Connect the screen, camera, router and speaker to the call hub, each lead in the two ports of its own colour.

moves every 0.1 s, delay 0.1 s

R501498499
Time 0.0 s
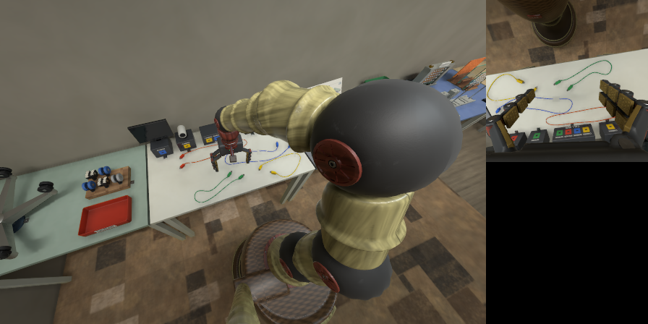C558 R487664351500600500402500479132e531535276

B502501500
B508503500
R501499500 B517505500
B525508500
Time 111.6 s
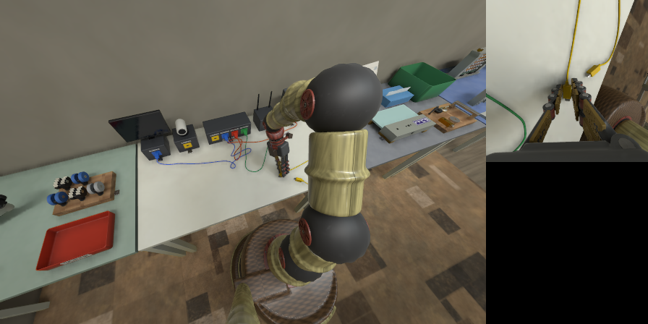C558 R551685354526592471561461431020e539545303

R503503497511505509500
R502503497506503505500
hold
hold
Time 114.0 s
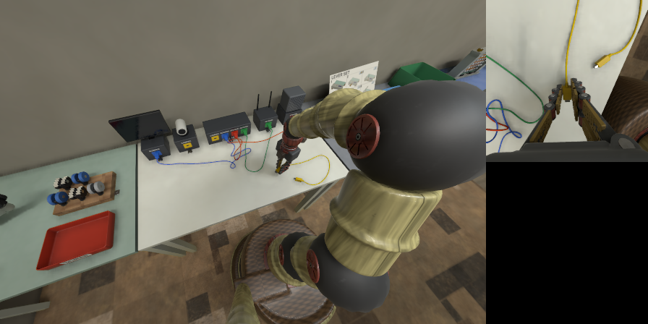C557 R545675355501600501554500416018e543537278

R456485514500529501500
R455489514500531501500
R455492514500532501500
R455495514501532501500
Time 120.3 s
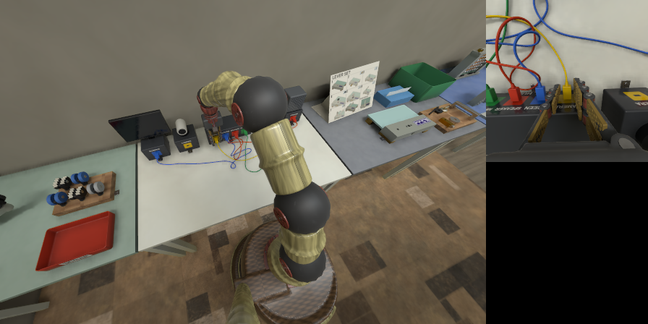C558 R463677400499600503405500468030e509558317

R507477493500501500500
R519476487500504500500
R532478481500508499500
R540483478500517497500
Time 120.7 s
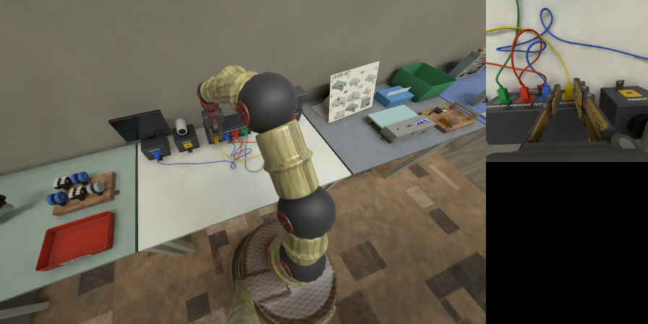C558 R467669396499600503405500470030e513553311

R541489479500526495500
R537495481499531494500
R533497484499533494500
R532498485499533494500
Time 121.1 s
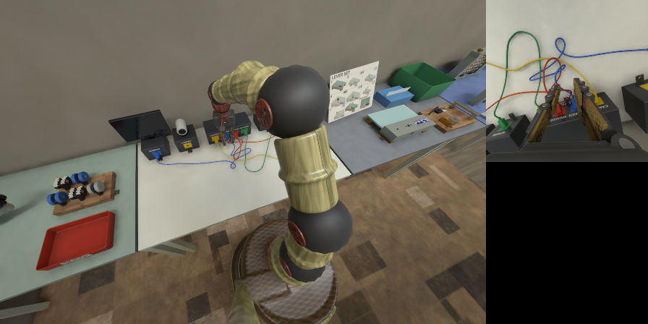C558 R483664388505600502400505504030e520546303

R532497485498533495500
R532497485497533495500
R533498485496532495500
R533499485496532495500
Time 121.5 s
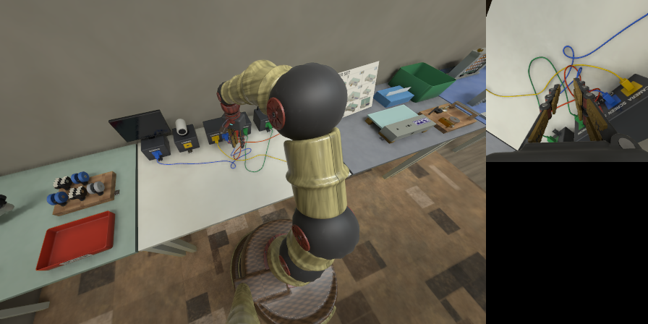C558 R496664382512599495415513551030e524544301

R533499486496533496500
R533498486496533496500
R533499485495532497500
R533499485495532498500
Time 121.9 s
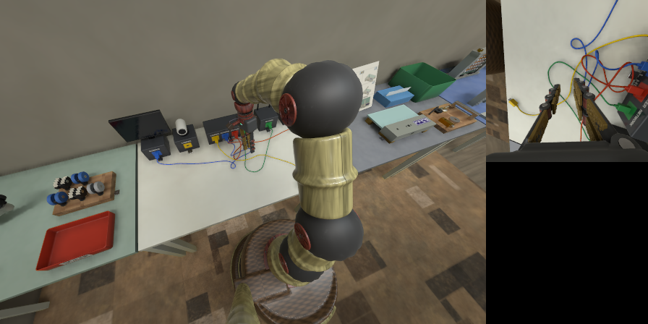C558 R510664376512598483449521584030e529544301

R534499485495532498500
R534499486494532499500
R534500485494532500500
R535501485495532500500
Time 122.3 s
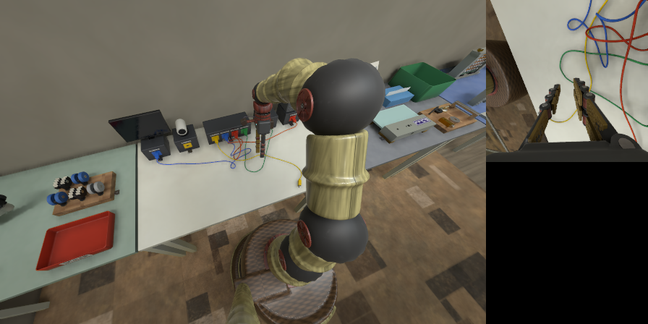C558 R524664369502596471494529596030e536543301

R535501485495532501500
R534501484495532501500
R534501484495532502500
R534501484495532503500
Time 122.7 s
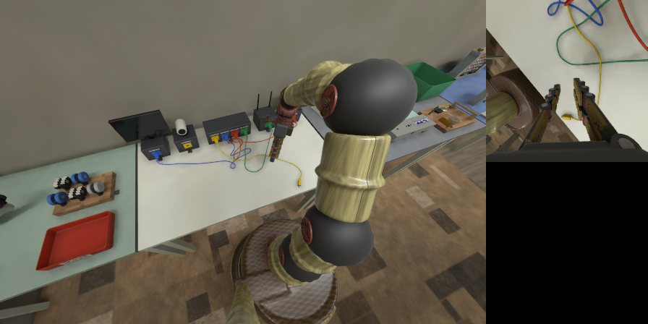C558 R539665363485593467539537585030e544542299

R534502483495532503500
R534502483496532503500
R534502483497532503500
R533502482498532504500
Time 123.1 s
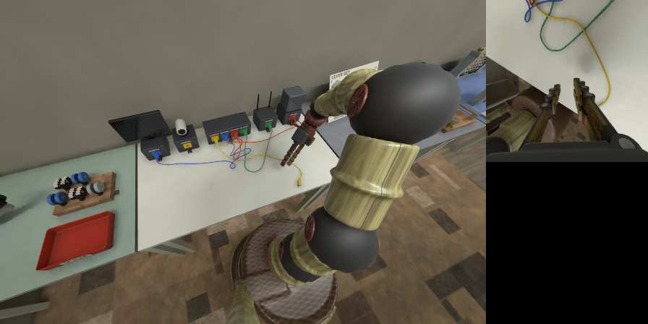C558 R553667356464589473571545554030e554542295

R532504481498531504500
R534505480498531504500
R535506479499530504500
R534509479500524503500
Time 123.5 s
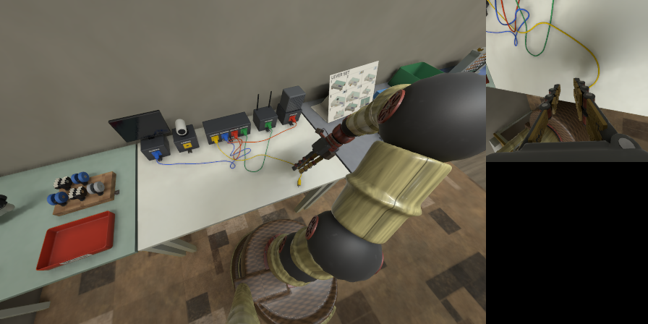C558 R568669348449585492584552514030e561541288

R528513481499517502500
R513516488499509501500
R498516495500503500500
R493511499
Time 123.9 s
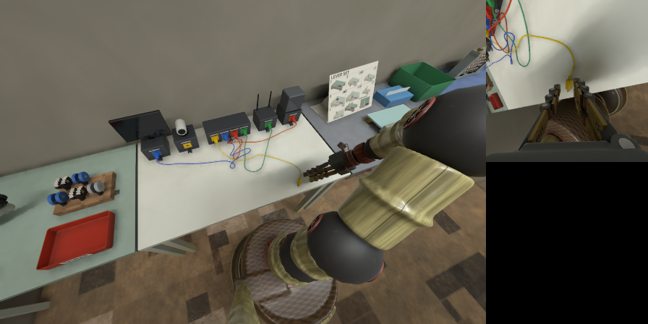C557 R579674342444583507582556490030e568542285

R494505500
R498501499500500499500
hold
hold
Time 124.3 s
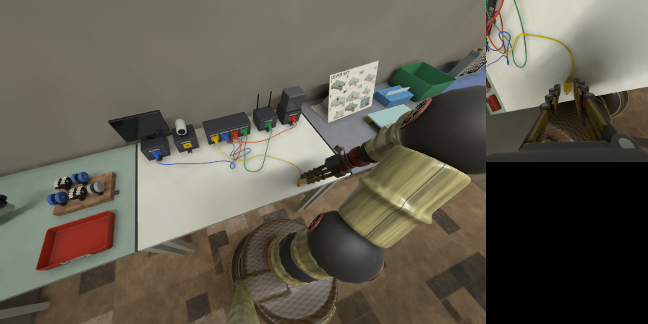C558 R578678341445583507582556490030e568543285

R499498499
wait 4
R499499499
R498499499
hold
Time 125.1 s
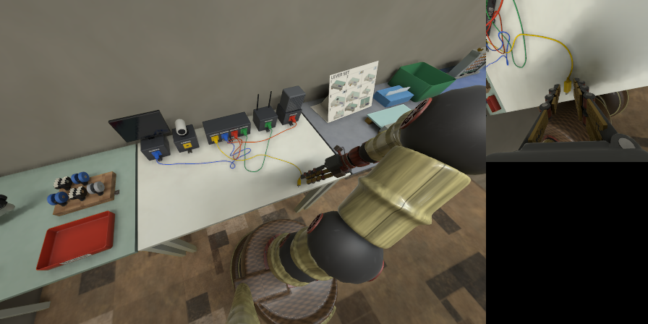C558 R578678341445583507582556490030e568543285

hold
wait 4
R498501499500500500490
R497504499
R496505498
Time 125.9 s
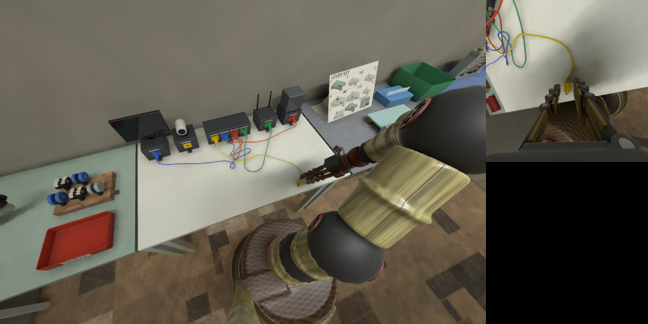C558 R577679341445583507582556490030e568543286

R496505498
R496506498
R497506499500501499500
R498507499
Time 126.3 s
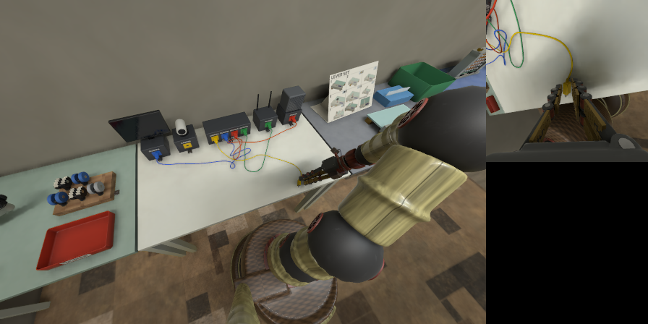C558 R576682341445583507582556490020e569544287

R497508499
R496505500
R494500500
R491501500
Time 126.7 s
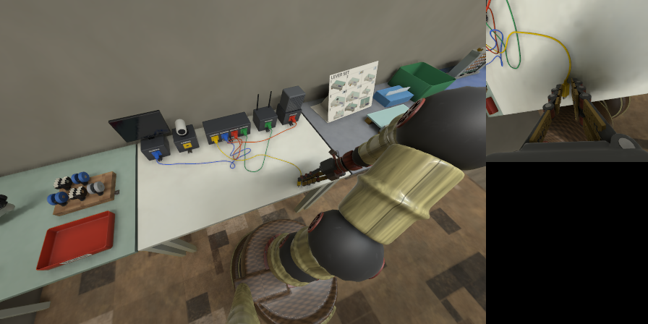C557 R575685341445583507583555489020e569545288

R490501500500500498500
R491501500499500492500
R491501499498500484500
R492500498498500480500
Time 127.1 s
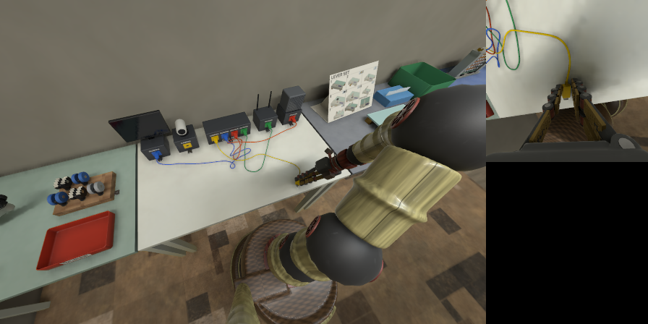C558 R571685342452587506586549488021e566544287

R492500498498501481497
R495502499498502483500
R497504500498502486500
R498503500499501492500
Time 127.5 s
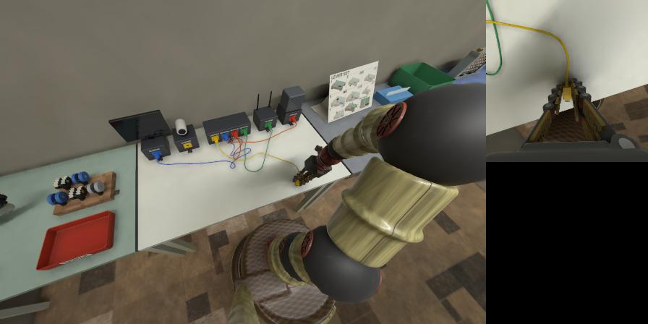C557 R569686342477597504596523485020e555539280

hold
hold
hold
hold
R498500499498500492497
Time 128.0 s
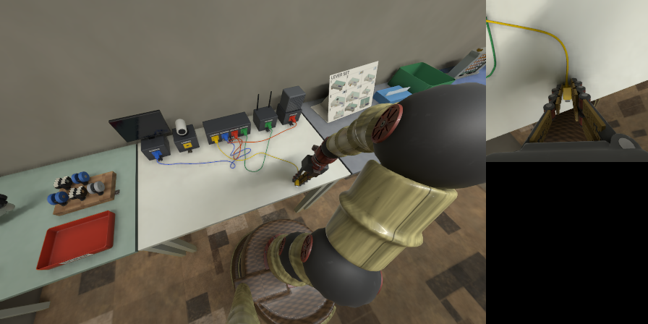C557 R568686342482598503597518484019e552538279

R496499499497500484500
R495498500498500486500
R498497500500500493500
R501498499
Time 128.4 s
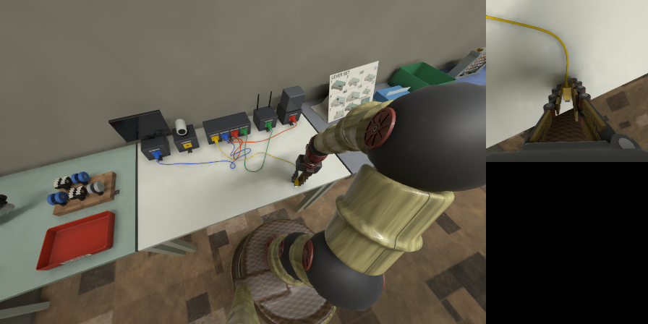C558 R567686342498600500599502484018e549537277

R501501498
R500503499
R499505499
hold
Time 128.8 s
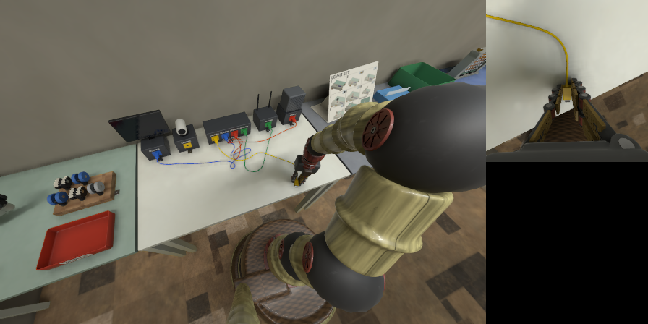C557 R567686342500600501599500484019e548537278

hold
R498498500500500500491
R497494501500500501491
R496493500500500501491
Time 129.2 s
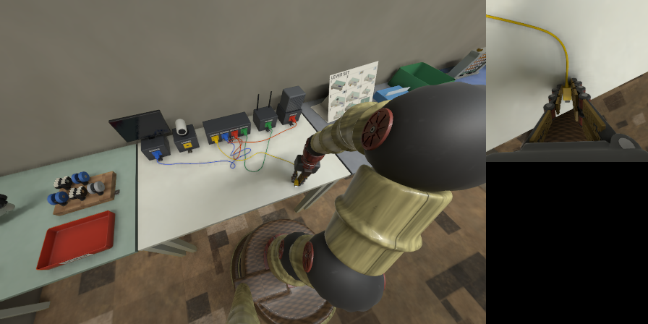C557 R567687342500600500599500484018e548538278

R494489499500499501500
R489481501500498501500
R478474504500494501500
R466472507500488500500
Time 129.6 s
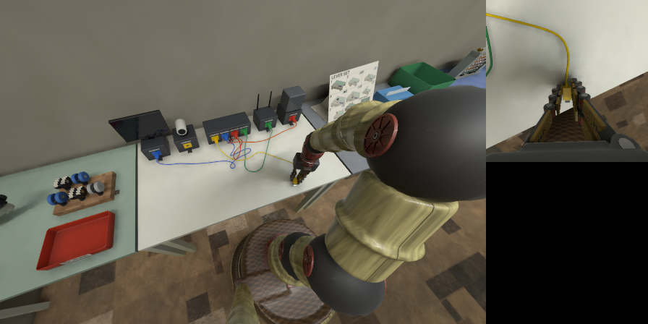C558 R564682343499600500599501485018e546536274

R458477507500480499500
R456484508500473499500
R458490507500469501500
R461493506499467502500
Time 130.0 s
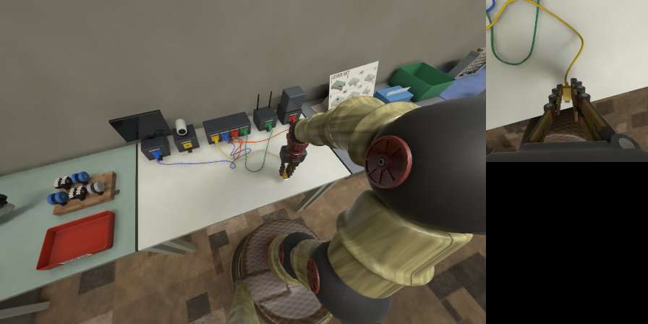C557 R547672346502600500599498513018e543534268

R463494505499467502500
R463495506500467501500
R462495506500467501500
R462496506500467501500
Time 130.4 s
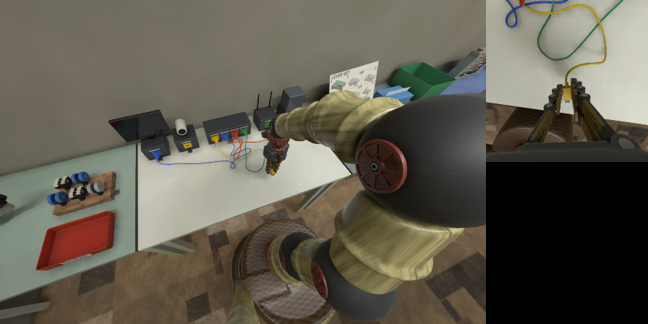C558 R531670349501600500582499558018e540534269

R463497506500467502500
R463496506500466502500
R463497506500466501500
R462497506500467501500
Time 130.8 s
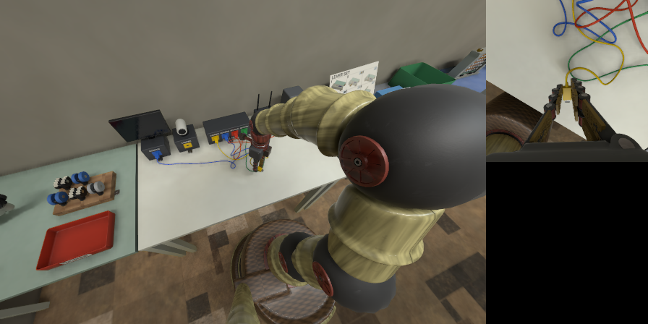C558 R514669352501600500545499590018e537535273

R462498506499467501500
R463498506499467501500
R463499506500467501500
R463499506500467501500
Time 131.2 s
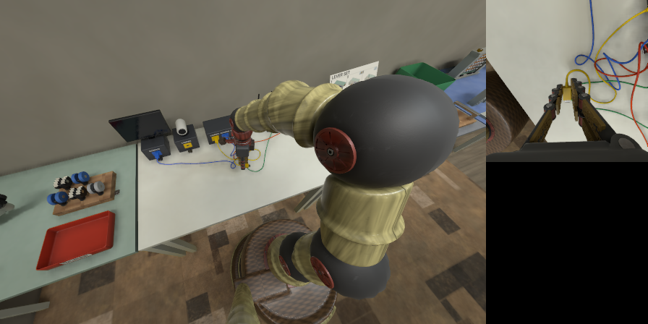C558 R498668355501600500497500600018e532536279

R463499506500467501500
R463498507500467501500
R463499506499467501500
R463499506499467501500
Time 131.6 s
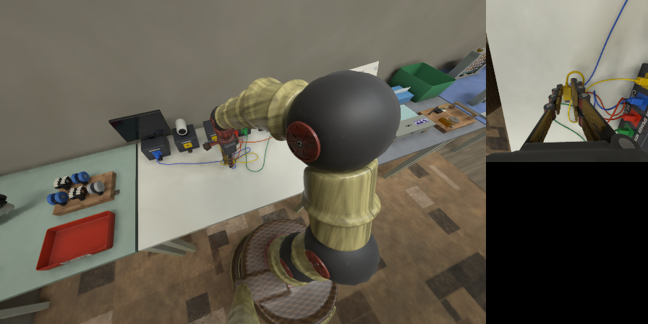C558 R481668358501600501450500587018e525538284

R463500506500467501500
R463500506500467501500
R463500506500467501500
R463500506500468501500
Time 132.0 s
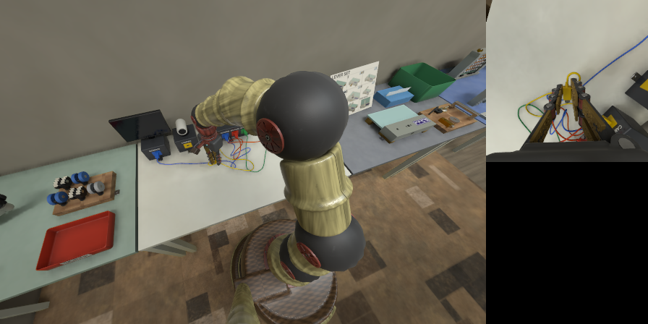C558 R465668360501600500415501552018e517542290

R464501507500468501500
R464501507500467501500
R461502510500468501500
R458504513500470501500
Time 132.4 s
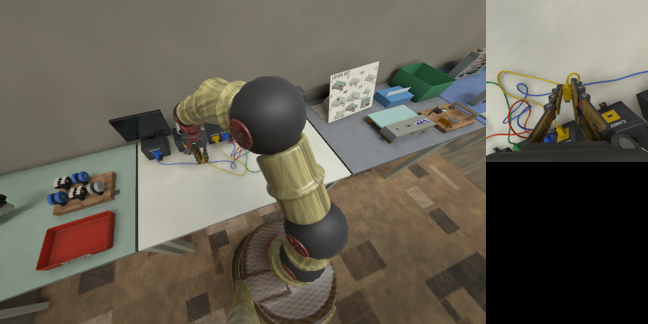C558 R449669364501600500400501506018e508546296

R461508517499476501500
R468512522500483501500
R479512522501491501500
R490510518501497501500
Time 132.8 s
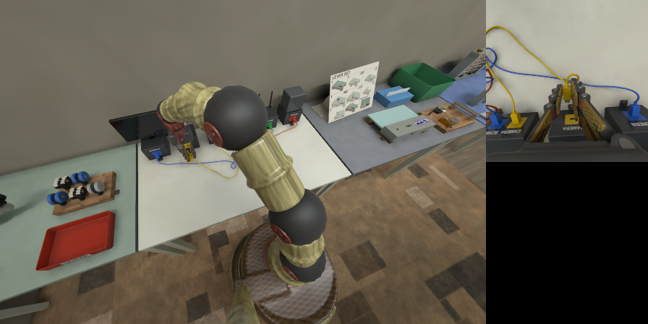C558 R432673371501600500405501470018e496555305

R497505512
R499502507
R500500503
hold
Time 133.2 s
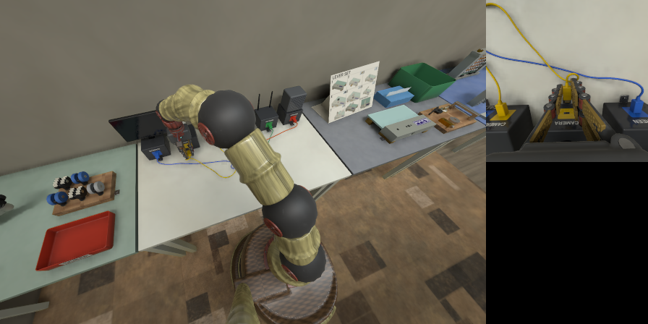C558 R429677377501600500406501467018e493560309

hold
hold
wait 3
R503498499
hold
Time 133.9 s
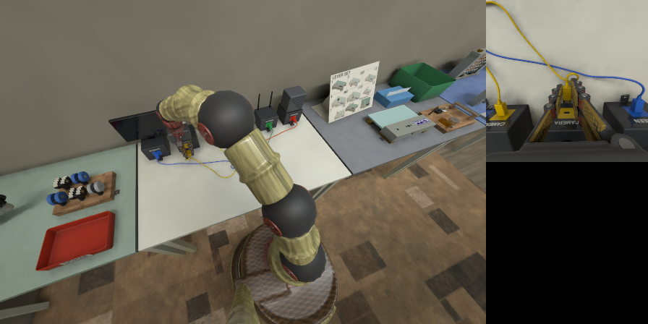C558 R429677378501600500406501467018e493560309

hold
R501498500
R501498500
hold
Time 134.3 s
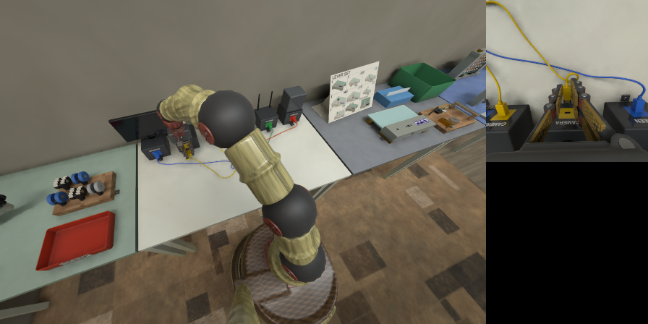C558 R429677378501600500406501467018e493560309

hold
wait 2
R500498502
R499498505499499500500
R499498508
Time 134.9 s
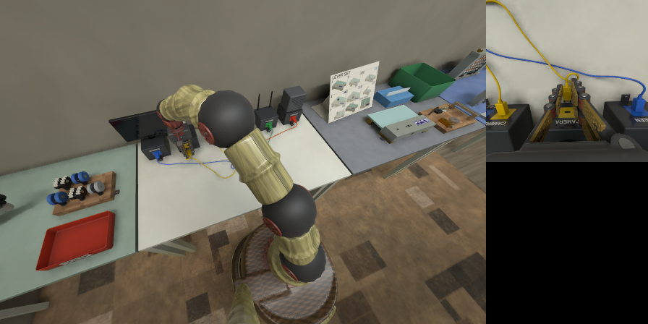C558 R429677379501600500406501467018e493560310

R498498510499498501500
R498498509
R498498508
R499498506
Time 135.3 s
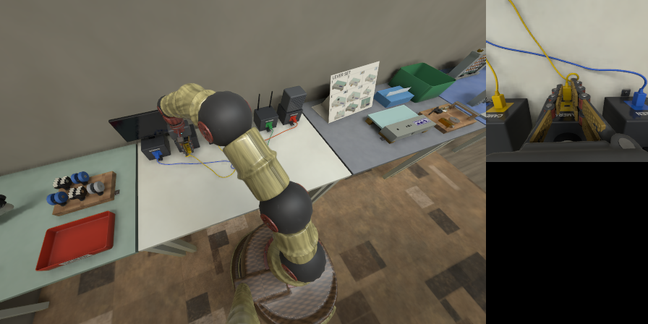C558 R428677383500600499406499465018e492562312

R499498505
R499498504501500500500
R499498503
R499498505
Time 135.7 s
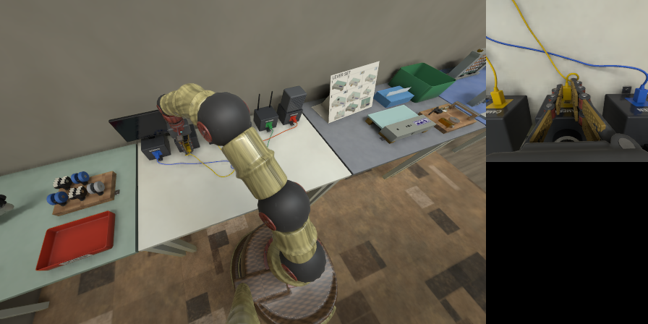C558 R427677385500600499406500465018e491564314

R498498506501500501500
R498498506
R498498506
R497498507502500501500
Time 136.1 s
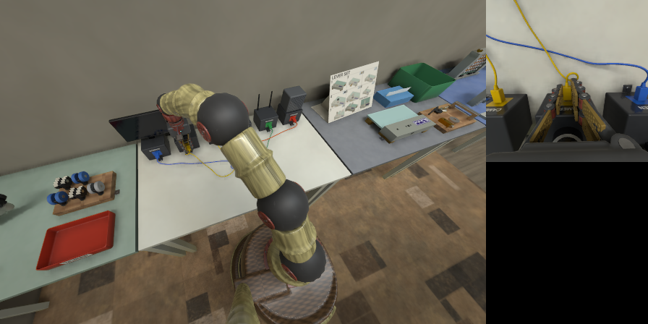C558 R426677387500600499406500465018e490565316

R497498507
R498498506
hold
R499498504
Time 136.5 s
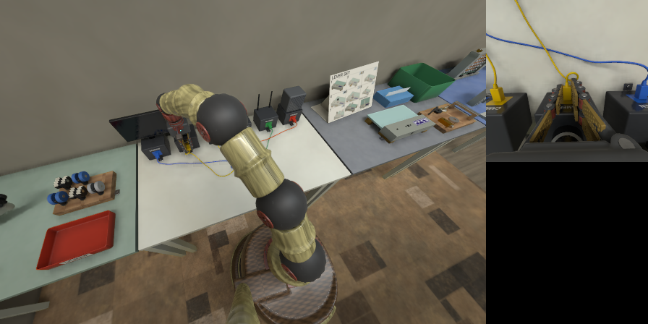C557 R426677388501600499406500466018e489566317

R500498502
hold
R500498502501499501500
hold
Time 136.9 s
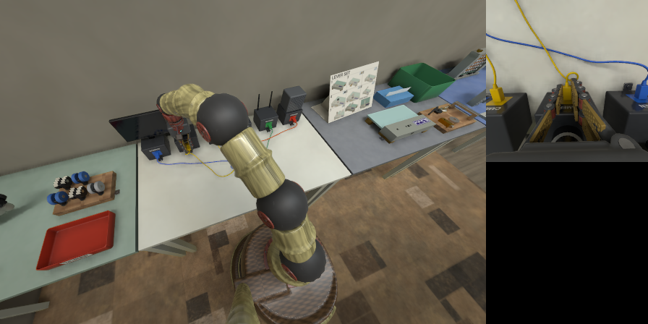C558 R426677387500600499406500466018e490566316

hold
R499498503
R499498505502500501500
R498499507
R497499508
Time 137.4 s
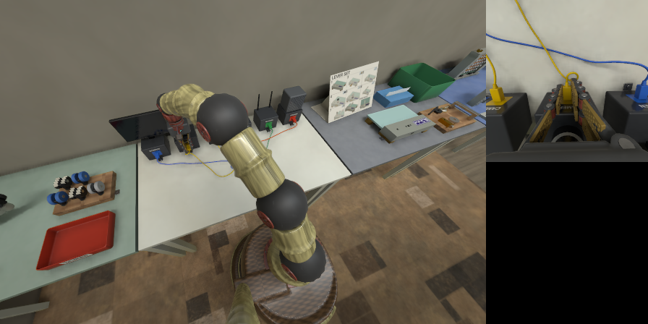C557 R426677388501600499406500466018e490566317

R497498508503499502500
R498498507503499502500
R500498502
R501497500501499501500
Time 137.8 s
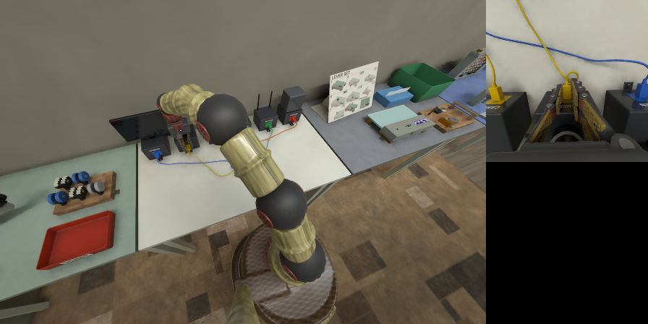C557 R426677388500600500406500466018e489566317

R501497499
hold
hold
R501498499500500500510
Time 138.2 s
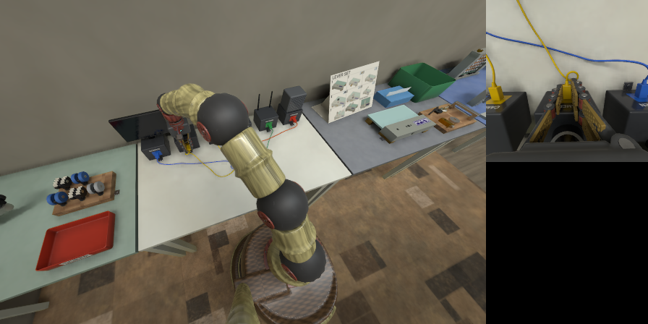C558 R426677387500600500406500465018e490565315

R501498499500500500504
hold
hold
hold
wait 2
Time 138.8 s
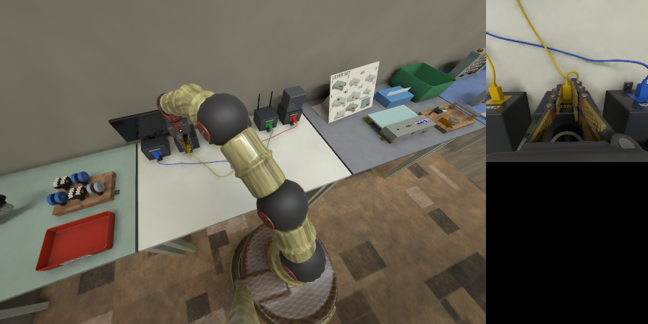C558 R426677387500600500406500465018e490565315

R501498498
R501498498
R502498498
hold
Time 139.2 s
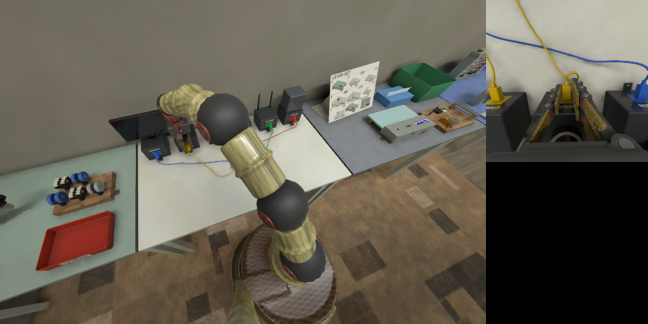C558 R426677387500600500406500465022e490565315

hold
R501499499
hold
hold
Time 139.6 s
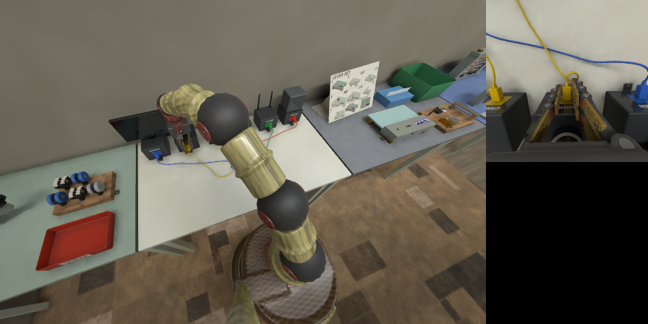C558 R426678387500600500406500465022e490565315

hold
R501498499500500500478
hold
hold
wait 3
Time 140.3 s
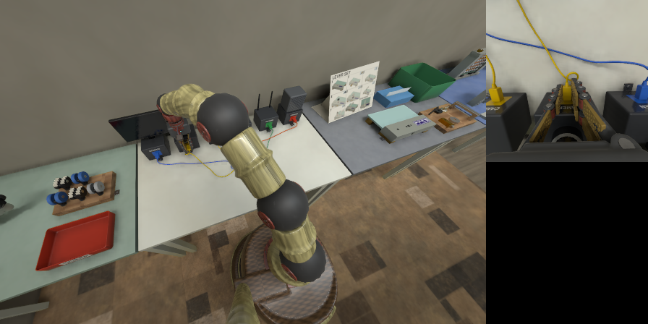C558 R426678387500600500406500465019e490565315

hold
hold
hold
hold
